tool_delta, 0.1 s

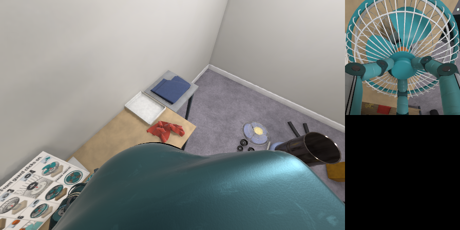R -347 682 -39, 0 100 0, 63 0 -77, 33, tips 0 -25 152, 22 12 152, -21 12 152. Base. Camera 921, 0 87 49, 100 0 0

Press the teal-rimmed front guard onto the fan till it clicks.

R501500512501499499485t500524488i470483481m530483481 B500500500
